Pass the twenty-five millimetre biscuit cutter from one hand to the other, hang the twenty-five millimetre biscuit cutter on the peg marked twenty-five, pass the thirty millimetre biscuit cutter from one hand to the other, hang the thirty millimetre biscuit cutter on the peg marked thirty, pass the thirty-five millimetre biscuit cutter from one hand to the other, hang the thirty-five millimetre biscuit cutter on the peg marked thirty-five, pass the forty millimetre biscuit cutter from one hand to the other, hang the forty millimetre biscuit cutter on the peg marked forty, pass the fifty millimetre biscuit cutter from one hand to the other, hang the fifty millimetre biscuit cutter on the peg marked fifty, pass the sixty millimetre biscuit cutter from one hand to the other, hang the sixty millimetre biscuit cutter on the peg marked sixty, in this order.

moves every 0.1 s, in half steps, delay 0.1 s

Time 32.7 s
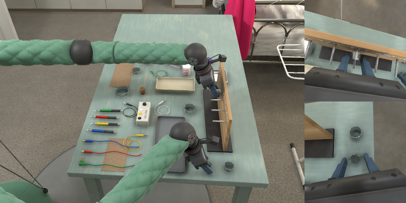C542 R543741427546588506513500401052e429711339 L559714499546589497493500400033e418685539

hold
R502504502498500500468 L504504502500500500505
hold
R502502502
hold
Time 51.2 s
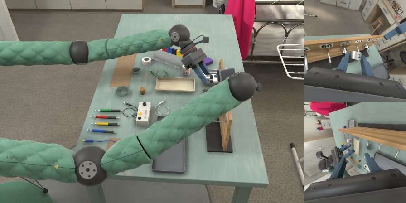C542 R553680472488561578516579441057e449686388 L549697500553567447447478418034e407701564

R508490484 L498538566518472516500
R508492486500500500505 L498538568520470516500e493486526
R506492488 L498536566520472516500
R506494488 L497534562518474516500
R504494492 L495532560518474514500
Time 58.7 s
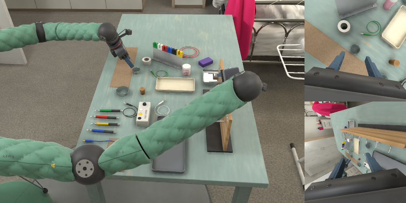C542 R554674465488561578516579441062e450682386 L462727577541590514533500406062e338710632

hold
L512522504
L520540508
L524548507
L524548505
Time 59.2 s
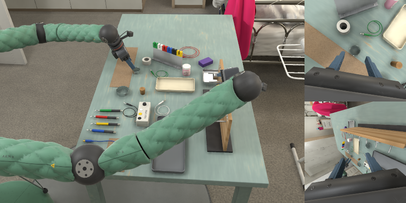C542 R554674465488561578516579441062e450682386 L464730578541590514533500406062e338712631

L518542506
L516534506
L512524504
L510518502
L506512500
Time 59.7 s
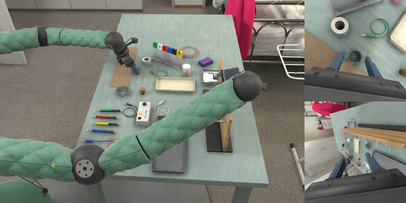C542 R554674465488561578516579441062e450682386 L469741580541590514533500406062e339715629

hold
hold
L502502500500500500468
hold
hold
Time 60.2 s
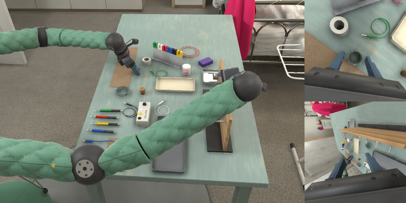C542 R554674465488561578516579441062e450682386 L469741580541590514533500406062e339716629

hold
hold
hold
hold
hold
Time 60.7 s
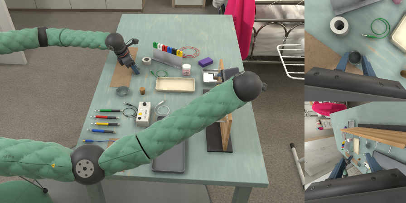C542 R554674465488561578516579441062e450682386 L469741580541590514533500406039e339716629

hold
R494510508500500494500 L498482496
R482518516500498488500 L494458492
R473526523500494484500e483558460 L499440478492504502500
R463530531500492478500 L509436460484508504500
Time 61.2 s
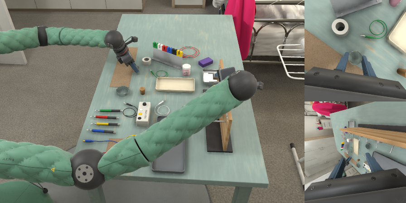C542 R551676467490562578520578441062e449687383 L468736579541590514533500406039e340714629

R457534539501492474500 L523456445476514507500
R455534541501492472500 L535476437472518507500
R453534541499492472500 L541486437470518507500
R449534545501492472500 L541486435468518507500
R451536543501492472500 L541486435468518507500
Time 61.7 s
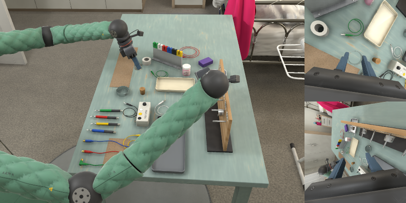C542 R538684477500563577543570443062e444703375 L475725565537592488521480404039e350714624

R453534541499492474500 L539484435470518505500
R451534543499490472500 L539486435470518505500
R451534543501490472500e478546480 L539484437468516507500
R451536543501492472500 L539484435468518507500
R451534543499492472500 L541482435470518507500
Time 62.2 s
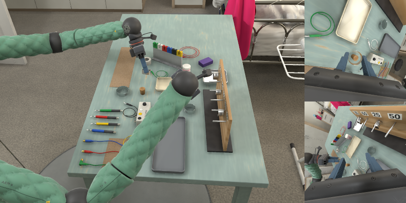C542 R522693491513561578567553448062e437718369 L486719545525584453506450414039e366719611

R451532543499492472500 L539482437470516507500
R449534543501492472500 L539482437468518507500
R449534543501492472500 L539482439468518507500e545514445
R453532543499492472500 L537482439470516507500e545512443
R457530539499492476500 L535484443472516505500
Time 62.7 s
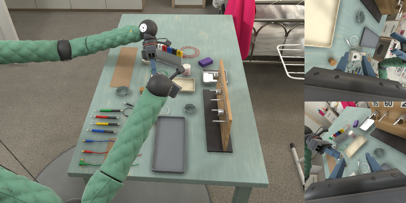C542 R508701503523557579582532453062e432727367 L496713528509568427496427432039e380722594

R461526533500492478500 L533486449474516505500
R471522527500494484500 L527488459480512504500
R482514518502496490500 L519492474486506502500
R490508510502498494500 L510498486492504502500
hold
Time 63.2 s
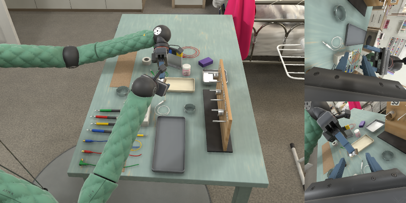C542 R499706510528552581589518457062e430732367 L502709517498552415492415448039e388722583

R502504502 L502504502500500500500
L504504502
hold
hold
L502504502
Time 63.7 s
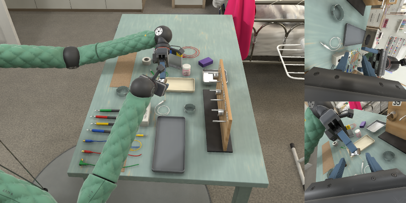C542 R499706510528552581589518457062e430732367 L503709516498552415492415448039e389722583

hold
hold
hold
hold
hold
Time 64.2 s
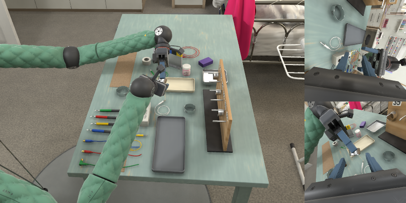C542 R499706510528552581589518457062e430732367 L503709517498552415492415448039e389722583

hold
hold
hold
R506514514
R511522526
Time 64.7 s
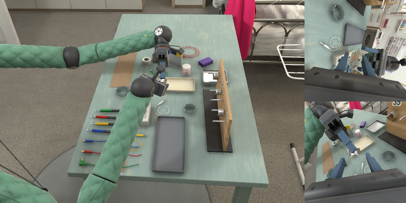C542 R499706510528552581589518457062e430732367 L503709517498552415492415448039e389722583

R513522530 L502506502
R511520528
R508516520
R506512514
R504508508
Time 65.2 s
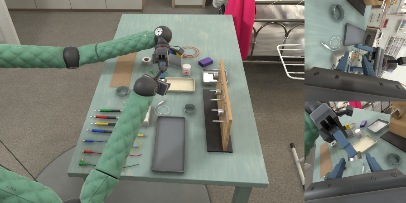C542 R501711517528552581589518457062e431733373 L502709517498552415492415448039e388722583

hold
hold
R504504500500500500468
hold
hold
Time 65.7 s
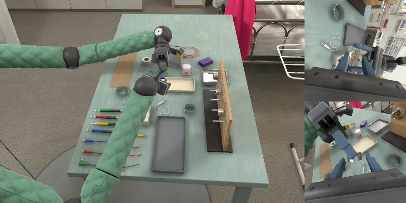C542 R502711518528552581589518457061e431733374 L502709517498552415492415448039e388722583

hold
hold
hold
hold
hold
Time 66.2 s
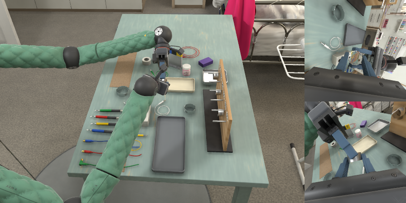C542 R502711518528552581589518458039e431733374 L503709517498552415492415448039e388722583

hold
L502504502500500500523
hold
hold
hold
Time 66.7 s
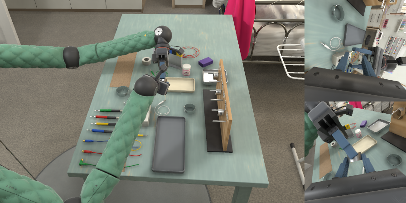C542 R502711518528552581589518458039e431733374 L503709517498552415492415448053e388722584

hold
hold
L504502502
R500498490498502500500 L504494514
R499492474498504502500 L505486530
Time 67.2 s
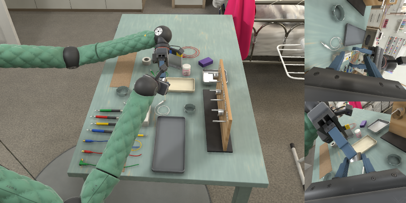C542 R502711518528552581589518457039e431733374 L503709517498552415492415448062e388722584

R513494462496512504500 L509484538506498498500
R529502455492520508500 L515490534516496494510
R539506451488526510500 L520506512524494489500
R543508445486530510500 L524524487526492487500
R545506441486532510500 L527532477528490485500
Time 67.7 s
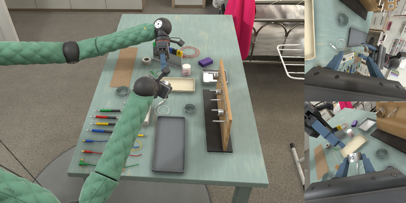C542 R506710507536558573581519444039e431730368 L505706524503561421490421439072e389716587

R545506441488534512500 L527530477530490485500
R543508443488532512500 L525528477530492487500
R543508443486532510500 L526530479528492487500
R543506441486532510500 L526530479528490485500
R541508443486532510500 L526528481528490485500
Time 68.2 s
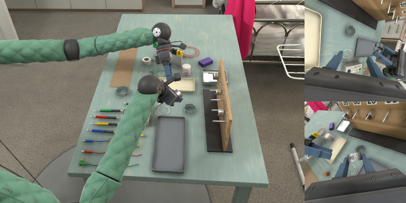C542 R518711491549570552558519420039e433725365 L512713517518578440487442420072e391712587

R541506443486532510500 L526526479528492485500e506490498
R543504441486532512500 L526528479530490487500e508490494
R541508441486532512500 L524528481530490487500
R539506443486532510500 L526526481528492485500
R539506443488532510500 L524526481528492485500
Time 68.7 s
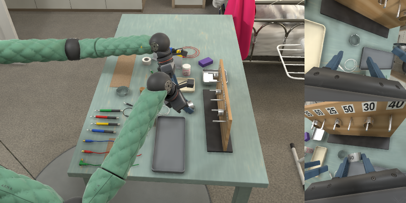C542 R530712473553581525526512404039e437717366 L519721511535588468489470405072e395709583

R539506441488532510500 L524526481530490485500
R537504445486530510500 L524524481526490487500
R531504453488526510500 L520520486522492490500
R525504463490522508500 L516516490518494492500
R517504476492516504500 L512512494514496494500
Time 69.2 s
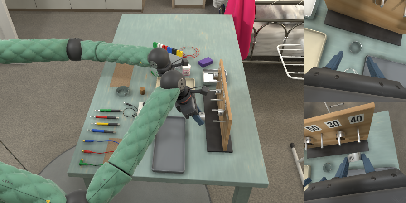C542 R539712459549587503500503400039e440711368 L524726506546588491494493400072e398706579

R512502488496508502500
L502506502
L502504502500500500500
hold
hold
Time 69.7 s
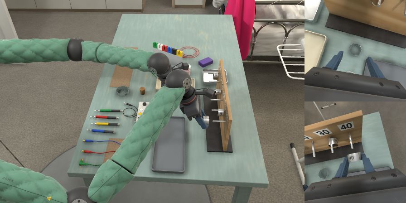C542 R541712455547588496493500400039e441709369 L525727505549587498496500400072e400706577

hold
hold
hold
L500506504
hold
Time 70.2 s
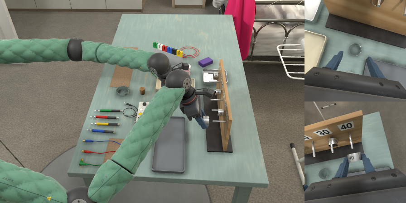C542 R541712455547588497493500400039e441709369 L525727505549587498496500400072e400706577

hold
hold
hold
hold
hold
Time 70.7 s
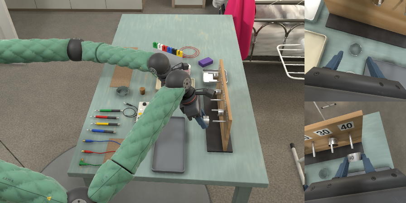C542 R541712455547588497493500400039e441709369 L525727505549587498496500400072e399706577

hold
hold
hold
hold
hold
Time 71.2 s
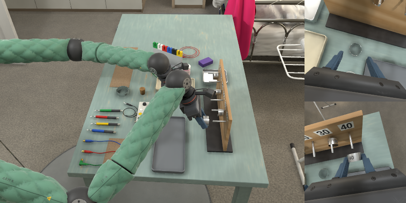C542 R541712455547588497493500400039e441709369 L525727505549587498496500400072e399706577

hold
hold
hold
hold
hold
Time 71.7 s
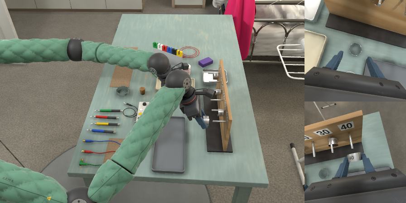C542 R541712455547588497493500400039e441709369 L525727505549587498496500400072e399706577

R522506501 L512520502
R542510501500500502500 L522538500
R550512501 L526548499
R552510499e506490518 L528546499
R546508499 L524540499
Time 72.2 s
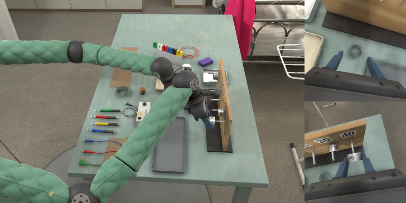C542 R548714455546589497493500400039e442707372 L529733505548588498496500400072e400708574

R536510499 L518532502
R524512499 L512526502
R512516502 L510518500
R506514502 L508512502
L504508502
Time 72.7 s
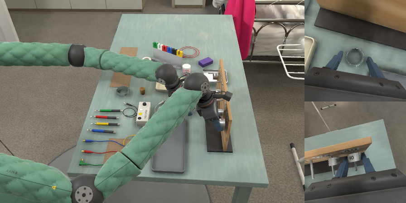C542 R556716454546589497493500400039e443706377 L533741505549587498496500400072e401710570

hold
R502504504500500500510 L500504502500500500468
R502504504500500500509
L502504502
hold
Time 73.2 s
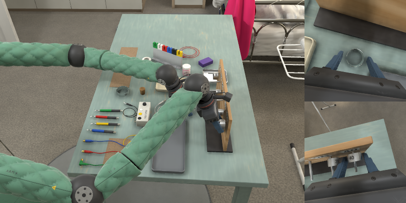C542 R556717454546589497493500400048e443706377 L533741505549587498496500400061e401710570

hold
hold
hold
hold
hold
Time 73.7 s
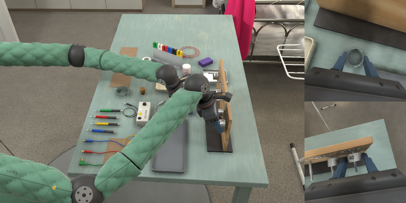C542 R556717454546589497493500400048e443706377 L533741505549587498496500400049e401710570

hold
hold
hold
hold
hold
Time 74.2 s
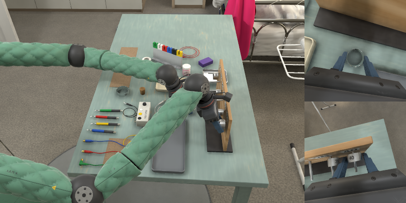C542 R556717454546589497493500400048e443706377 L533741505549587498496500400049e401710570

hold
R484492502 L498492502
R464478505 L494476502
R454466511502494500500 L490460502498500502500
R452460519506486498524 L490452500496500502500
